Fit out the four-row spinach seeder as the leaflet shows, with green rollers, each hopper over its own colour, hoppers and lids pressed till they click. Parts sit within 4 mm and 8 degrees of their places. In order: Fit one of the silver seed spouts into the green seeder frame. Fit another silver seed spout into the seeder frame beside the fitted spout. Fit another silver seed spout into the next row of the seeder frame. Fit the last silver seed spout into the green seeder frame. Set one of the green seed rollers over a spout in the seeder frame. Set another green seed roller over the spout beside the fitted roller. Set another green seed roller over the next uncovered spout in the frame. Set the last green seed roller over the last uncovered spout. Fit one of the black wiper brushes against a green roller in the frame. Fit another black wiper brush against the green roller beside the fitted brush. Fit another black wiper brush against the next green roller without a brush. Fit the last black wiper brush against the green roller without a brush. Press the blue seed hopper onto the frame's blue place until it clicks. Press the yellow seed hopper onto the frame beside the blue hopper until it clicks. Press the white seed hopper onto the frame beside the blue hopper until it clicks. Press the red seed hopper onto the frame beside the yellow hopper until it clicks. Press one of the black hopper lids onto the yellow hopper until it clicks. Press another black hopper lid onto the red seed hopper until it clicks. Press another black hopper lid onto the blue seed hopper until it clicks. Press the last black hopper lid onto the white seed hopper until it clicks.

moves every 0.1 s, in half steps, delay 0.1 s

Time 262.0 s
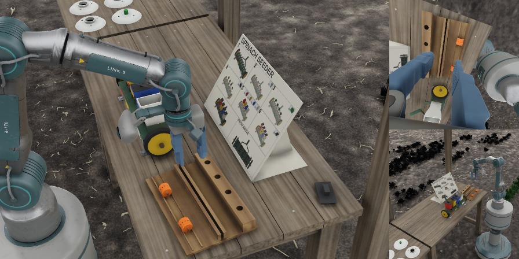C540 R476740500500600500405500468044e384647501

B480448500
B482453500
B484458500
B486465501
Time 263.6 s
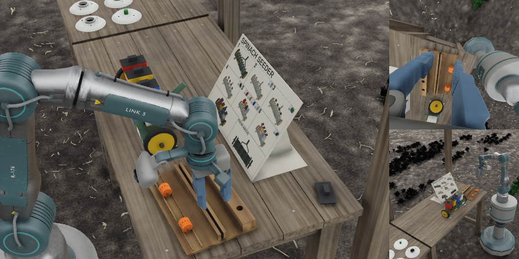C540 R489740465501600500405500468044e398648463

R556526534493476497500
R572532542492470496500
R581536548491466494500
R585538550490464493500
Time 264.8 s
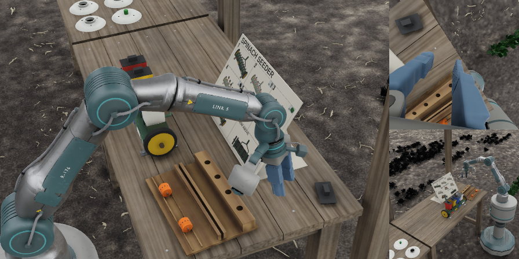C540 R541764494518598490450500413044e441668478

R589538552495464486500
R587536553498464487500
R590536554498464487500
R589536552498466487500
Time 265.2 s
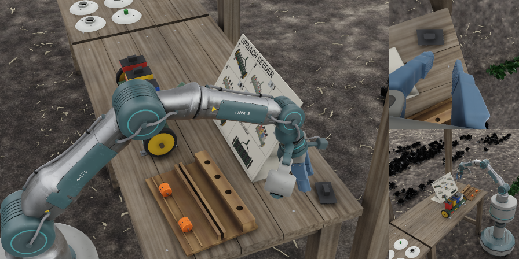C540 R561773506527596492475500403044e454681485

R582538549501466487500
R571536545501468487500
R552528532500476490500
R532518521501486492500
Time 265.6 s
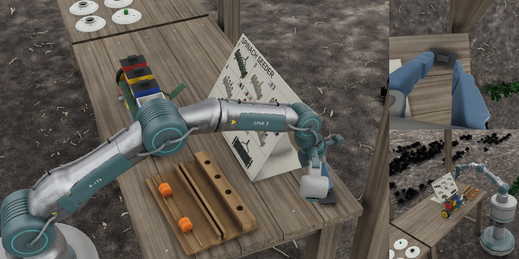C540 R578782515535594499499499400044e465698489

R514506510
R504498502500498497500
hold
R497496500
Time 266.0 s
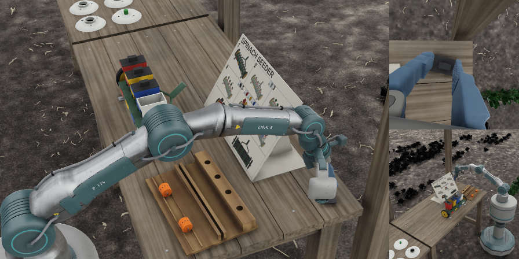C540 R581784517537593501503499400044e468703490

hold
hold
hold
R496494498
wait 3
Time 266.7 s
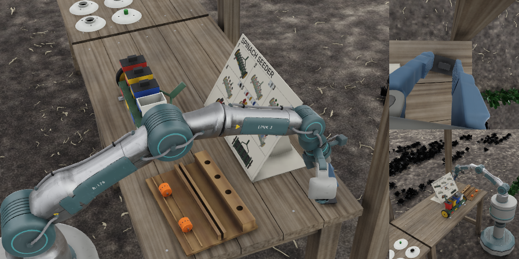C540 R581783517537593501503500400044e468703490

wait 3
R497514502
R495530503
R497540502
R496536501502500499500
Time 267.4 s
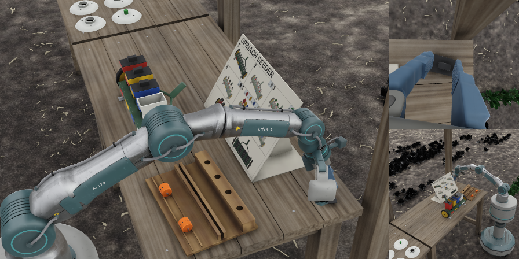C540 R581787517537593501503500400044e468704490

R497526502
R496514505
R496506505
hold
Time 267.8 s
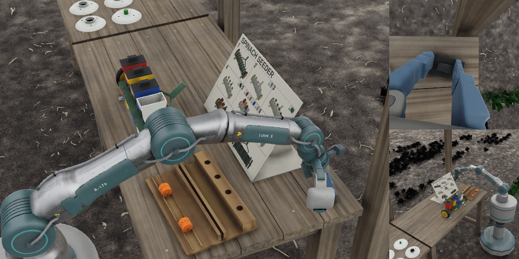C540 R581793518538593501503500400044e469706491

hold
hold
R497496500500500500460
R497496500500500500460
R497498500500500500460
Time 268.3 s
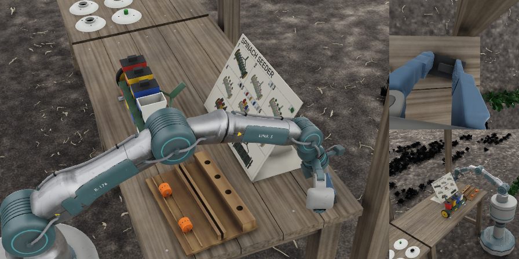C540 R581794518538593501503500400043e469706491

R497498500500500500464
hold
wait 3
R497486500
R497470500
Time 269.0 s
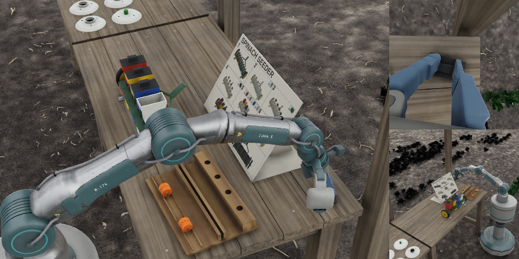C540 R581794518537593501503500400030e469707491

R497446500
R490430500500502500500
R468422503500508500500
R442426505500514500500
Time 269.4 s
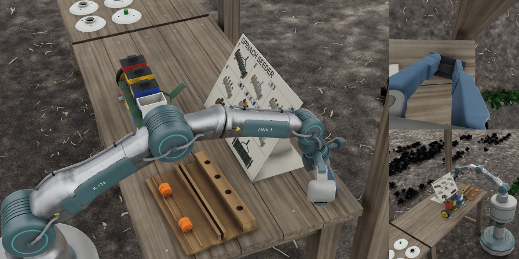C540 R581785518537593501503500400030e467703490

R416434503500518500500
R403444498498520501500
R397448497498520501500
R397450497500520503500
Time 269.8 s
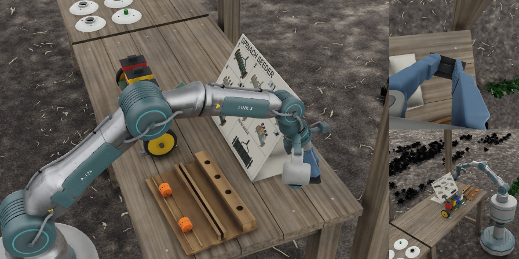C540 R565771519538592497490501400030e455684490

R396450499500520503500
R397450497500520503500
R396448499500520503500
R396448499500520503500
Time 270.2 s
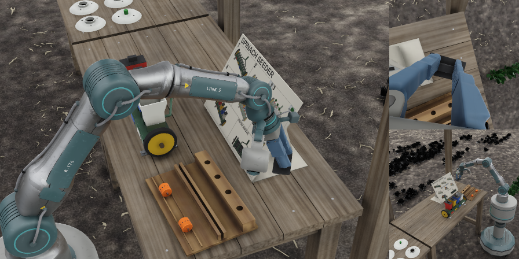C540 R544761519537592491476501403030e438668489

R399446503498520501500
R401444509500520503500
R406438520500522503500
R413434533500524503500
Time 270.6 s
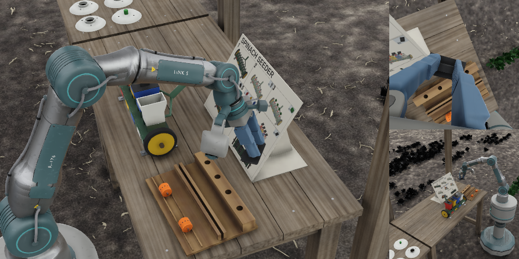C540 R522750519535592486462501408030e421657486

R425430546500524503500
R436428558501522502500
R449428569501522502500
R458428575500522500500
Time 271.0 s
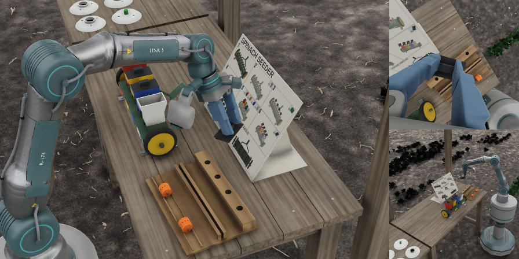C540 R506736528532593480446500416030e412654486

R465432582498520501500
R464436587500520500500
R456450590501522502500
R445464588501524502500
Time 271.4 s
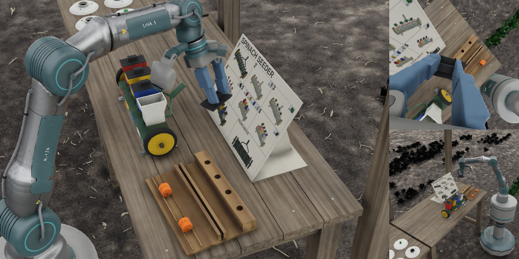C540 R498721546528593475434500425030e413657495

R432486583500526500500
R422506576500526500500
R416526565501522502500
R414540555501522502500
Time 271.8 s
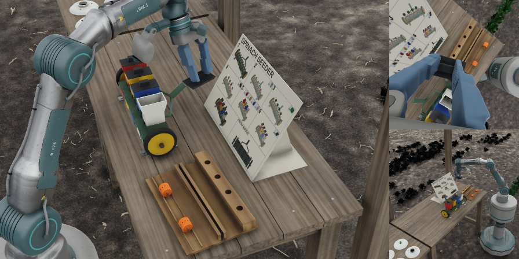C540 R485718564523592470421500439030e413662507

R412552546501520502500
R413556543501520502500
R413556540501520502500
R415556539501520502500
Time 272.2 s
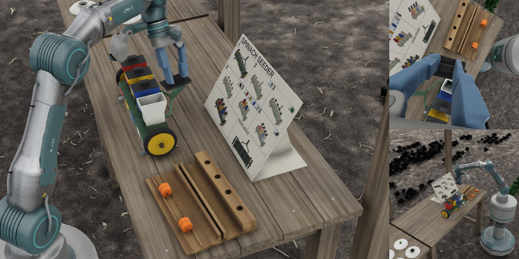C540 R467728575519592467412500452030e408664514

R418554537501518502500
R426548531501516502500
R445536522501512502500
R466522514501508502500
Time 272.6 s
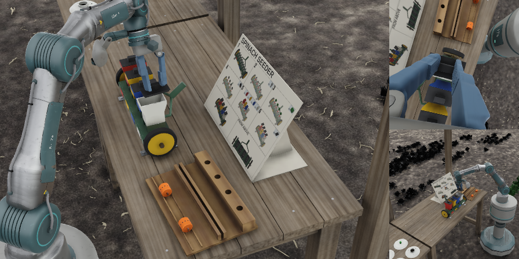C540 R449740583514592464406500465030e404667520

R484508504
R494500499
hold
hold
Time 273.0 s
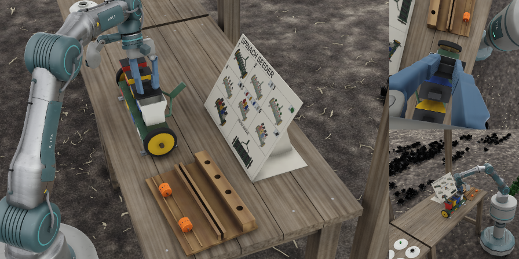C540 R445744586512593464405500468030e403668522

hold
hold
R504498495
hold
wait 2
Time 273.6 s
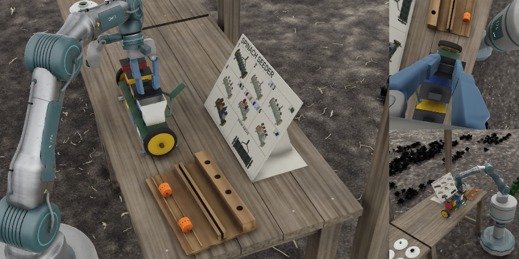C540 R445744586512593464405500468030e403668522

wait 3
R508498497
R514500500
R512506499
R503512498
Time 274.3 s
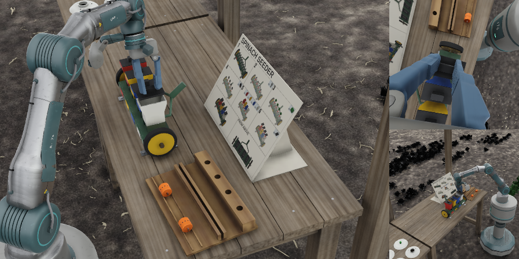C540 R447744586512593464405500468030e404668522

R498516497
R498516497
R500514497
R500512497
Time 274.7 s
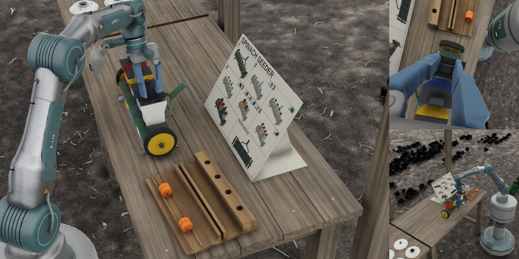C540 R447748586512593464405500468030e404669523

R500512497
R500514497
R500516497
R499518496
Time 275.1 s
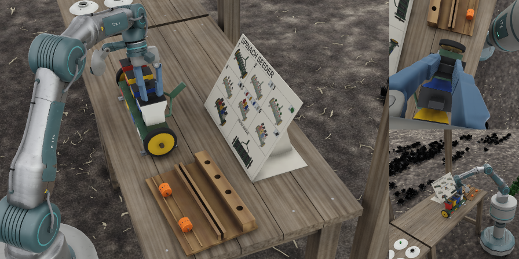C540 R447751586512593464405500468030e404670523

R500524497
R500528497
hold
hold
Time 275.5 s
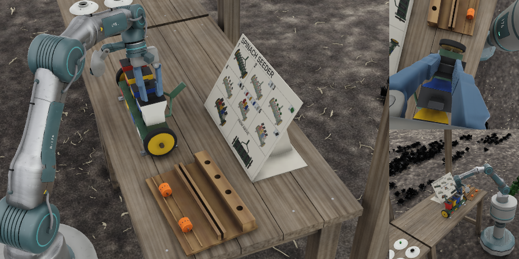C540 R447751586513593465405501468030e404670524

R500512497500500500500
R499498496
R499494496
hold
hold
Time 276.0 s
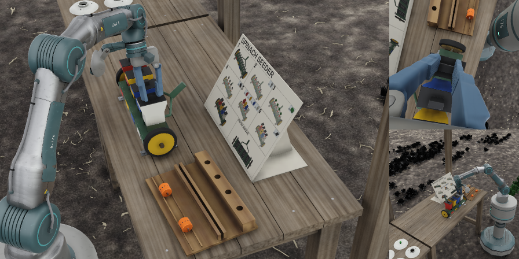C540 R447751586513593465405501468030e404670523

R499496496
R499500496
hold
hold
R499500496500500500513
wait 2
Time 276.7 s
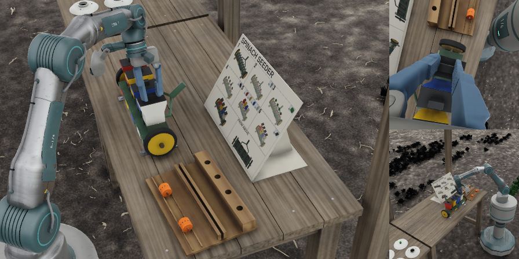C540 R447751586513593465405501468030e404669523

R500500497
hold
hold
R498490497500500500536
R494478495
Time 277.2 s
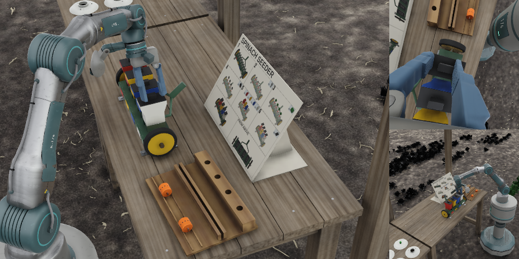C540 R447751586513593465405501468044e404669523

R494456495
R497440492
R492430479
R483426463
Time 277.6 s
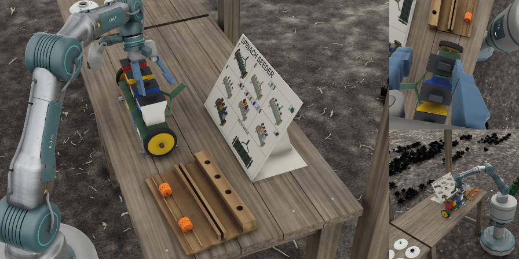C540 R446743585513593465405501468080e403668521

R476426453
R477430455
R486446466
R492464479
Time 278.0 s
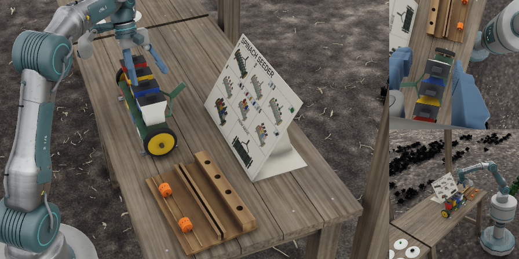C540 R442728577513593465405501468080e399661512

R495482489
hold
R499498496
hold
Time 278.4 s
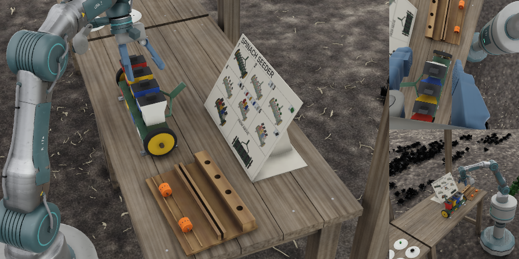C540 R441724575513593465405501468080e398659509

hold
hold
hold
hold
